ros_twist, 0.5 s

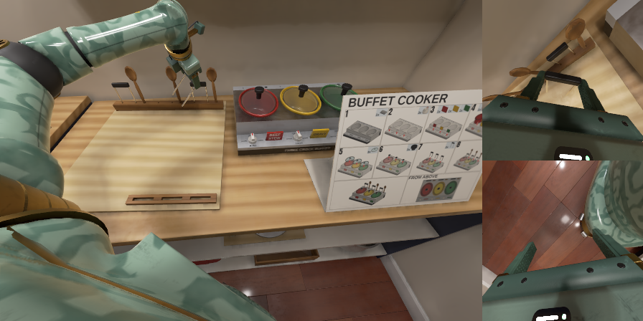R 83 -323 407, -26 0 -97, -1 100 0, 110. L 599 500 1031, 42 33 -84, -23 -86 -45, 65. Base. Head 30 50. Camera 158 39 1308, 56 32 -77, 50 -87 0

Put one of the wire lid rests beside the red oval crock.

right_twist: {linear: {x: 0.000, y: 0.000, z: 0.000}, angular: {x: 0.00, y: 0.00, z: 0.00}}
right_gripper: {position: 0.110}
left_twist: {linear: {x: 0.091, y: -0.124, z: 0.070}, angular: {x: -0.22, y: -0.48, z: 0.47}}
left_gripper: {position: 0.059}
cmd_vel: {linear: {x: 0.000, y: 0.000}, angular: {z: 0.000}}
head: {pan: 0.00, tilt: 0.00}
